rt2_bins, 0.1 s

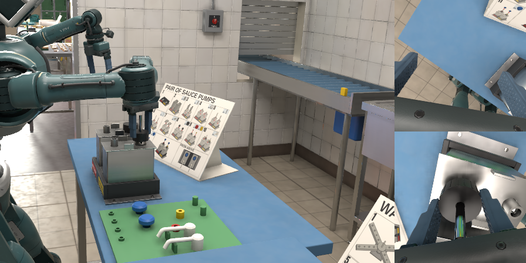R 424 -25 200, 0 0 -100, -87 -49 0, 51. L 367 413 317, 15 6 -99, 43 -90 1, 107. Base. Camera 97 -1418 623, 33 90 -28, 94 -34 4

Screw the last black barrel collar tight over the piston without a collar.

0 128 128 126 128 128 128 151 128 128 128 128 128 128 6 128 128 128
